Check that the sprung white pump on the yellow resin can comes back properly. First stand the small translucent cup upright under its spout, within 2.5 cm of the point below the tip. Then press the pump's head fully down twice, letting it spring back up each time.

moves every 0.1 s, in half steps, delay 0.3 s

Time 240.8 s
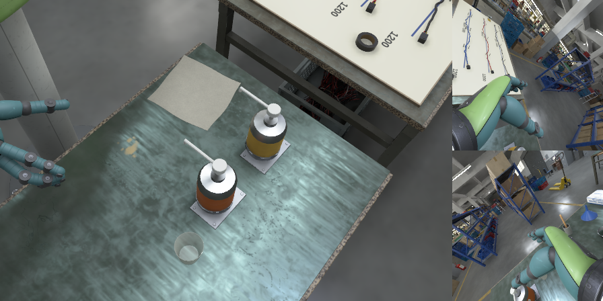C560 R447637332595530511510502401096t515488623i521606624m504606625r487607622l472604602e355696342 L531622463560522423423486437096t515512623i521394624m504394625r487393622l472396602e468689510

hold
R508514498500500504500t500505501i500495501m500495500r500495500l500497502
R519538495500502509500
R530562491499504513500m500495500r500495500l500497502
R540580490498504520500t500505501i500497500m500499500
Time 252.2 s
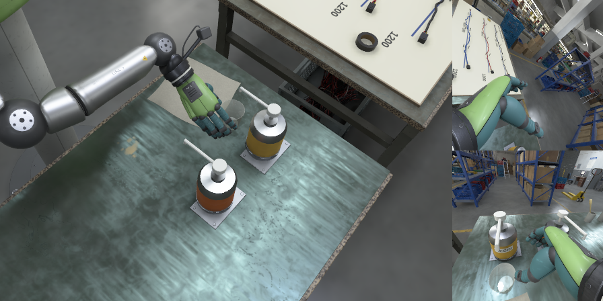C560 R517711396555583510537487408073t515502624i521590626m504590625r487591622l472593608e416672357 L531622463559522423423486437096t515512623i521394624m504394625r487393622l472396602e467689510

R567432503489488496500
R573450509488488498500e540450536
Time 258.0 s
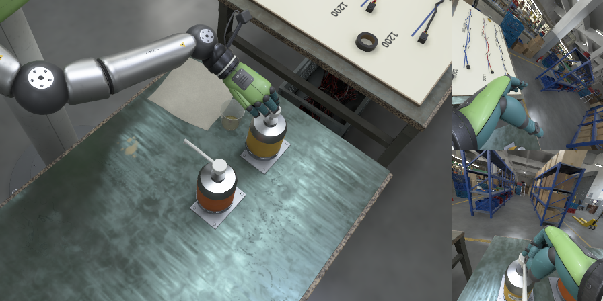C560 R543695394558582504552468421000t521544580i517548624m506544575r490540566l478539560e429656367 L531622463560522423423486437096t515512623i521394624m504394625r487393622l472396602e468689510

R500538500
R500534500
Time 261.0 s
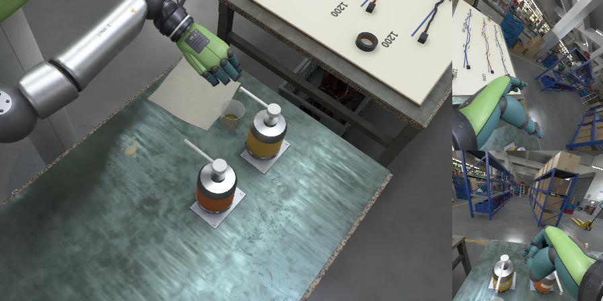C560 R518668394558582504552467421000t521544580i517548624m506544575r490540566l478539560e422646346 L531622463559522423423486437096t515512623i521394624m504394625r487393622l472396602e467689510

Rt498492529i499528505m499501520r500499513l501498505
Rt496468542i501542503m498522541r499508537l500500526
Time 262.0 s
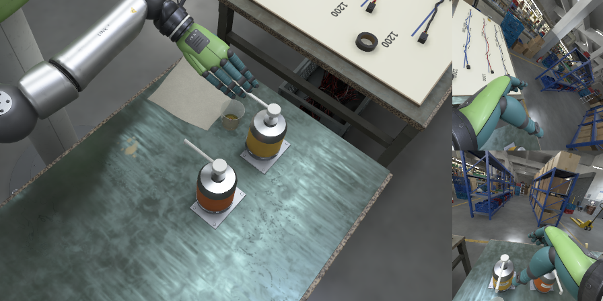C560 R518668394558582504552468421095t515491624i520604625m504599626r488597624l472595607e422646346 L531622463560522423423486437096t515512623i521394624m504394625r487393622l472396602e468689510

Rl500502499
hold
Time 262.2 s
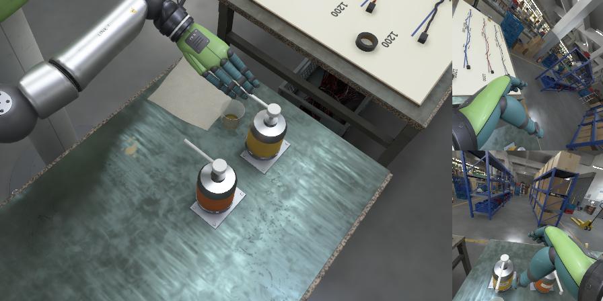C560 R518668394558582504552468421096t515488623i521606624m504605625r488606622l473600605e422646346 L531622463560522423423486437096t515512623i521394624m504394625r487393622l472396602e467689510

hold
hold
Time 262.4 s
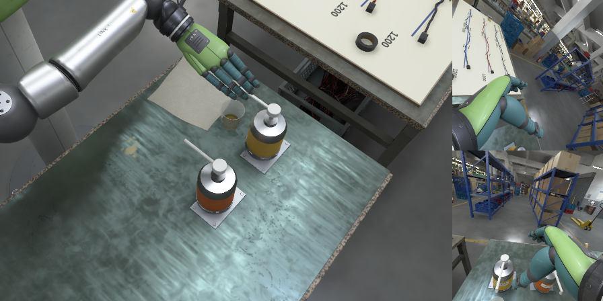C560 R518668394558582504552468421096t515487623i521606624m504606625r488606622l472603603e422646346 L531622463560522423423486437096t515512623i521394624m504394625r487393622l472396602e467689510

hold
hold
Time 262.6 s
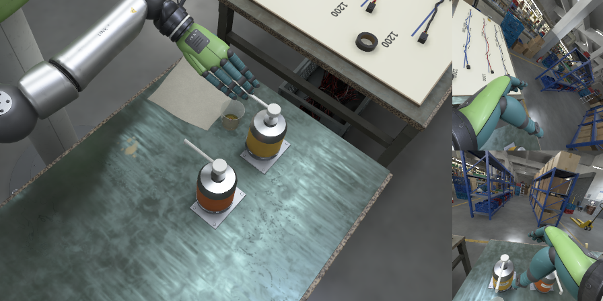C560 R518668394558582504552468421096t515487623i521606624m504606625r488607622l472604602e422646346 L531622463560522423423486437096t515512623i521394624m504394625r487393622l472396602e467689510

hold
hold
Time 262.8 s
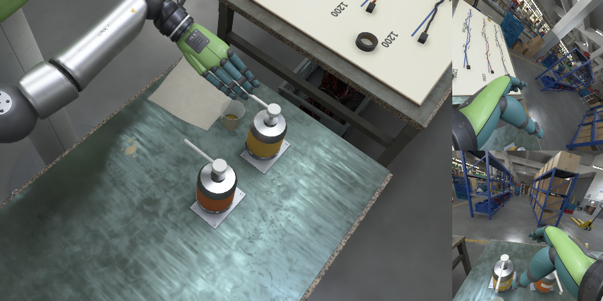C560 R518668394558582504552468421096t515487623i521606624m504606625r488607622l472604602e422646346 L531622463560522423423486437096t515512623i521394624m504394625r487393622l472396602e467689510

hold
hold
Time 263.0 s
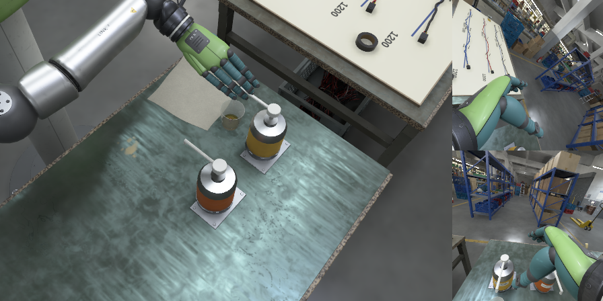C560 R518668394558582504552468421096t515487623i521606624m504606625r488607622l472604602e422646346 L531622463560522423423486437096t515512623i521394624m504394625r487393622l472396602e467689510

hold
hold
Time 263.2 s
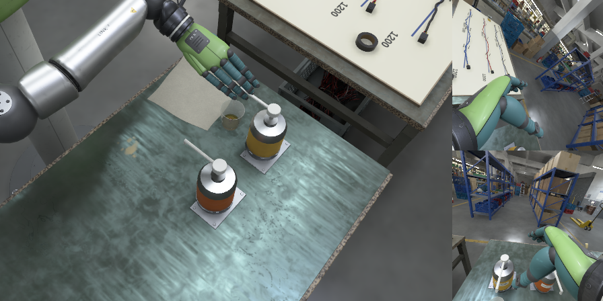C560 R518668394558582504552468421096t515487623i521606624m504606625r488607622l472604602e422646346 L531622463560522423423486437096t515512623i521394624m504394625r487393622l472396602e467689510

hold
hold
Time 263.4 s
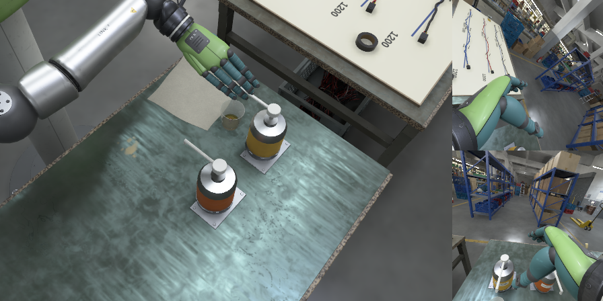C560 R518668394558582504552468421096t515487623i521606624m504606625r488607622l472604602e422646346 L531622463560522423423486437096t515512623i521394624m504394625r487393622l472396602e467689510

hold
hold
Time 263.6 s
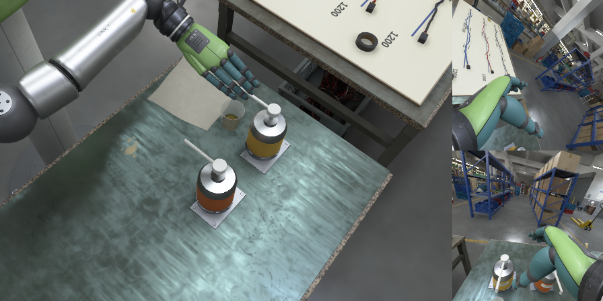C560 R518668394558582504552468421096t515487623i521606624m504606625r488607622l472604602e422646346 L531622463560522423423486437096t515512623i521394624m504394625r487393622l472396602e467689510

hold
hold
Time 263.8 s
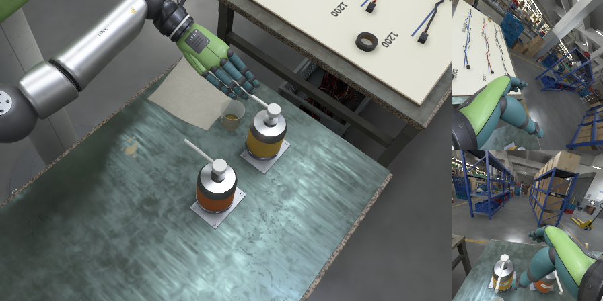C560 R518668394558582504552468421096t515487623i521606624m504606625r488607622l472604602e422646346 L531622463560522423423486437096t515512623i521394624m504394625r487393622l472396602e467689510

hold
hold
